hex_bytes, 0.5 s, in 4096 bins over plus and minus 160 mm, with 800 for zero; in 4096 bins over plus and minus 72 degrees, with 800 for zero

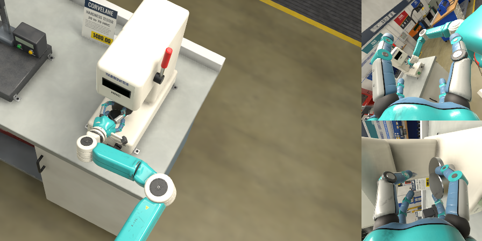R 9 1478 880, 41 26 87, -73 67 14, 64, tips 0 -34 123, 43 0 124, 0 43 124, -33 0 123. L -415 1275 399, 97 7 22, 22 -2 -98, 126, tips 0 73 123, 73 0 123, 0 -73 123, -73 0 123. Camera 1682, 14 85 50, 99 -17 0

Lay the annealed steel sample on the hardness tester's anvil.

7A17A6A4780080080090B8006E37FF9008008998008FE8986DC800802800800800800800800000800800800800800800800800800800800800
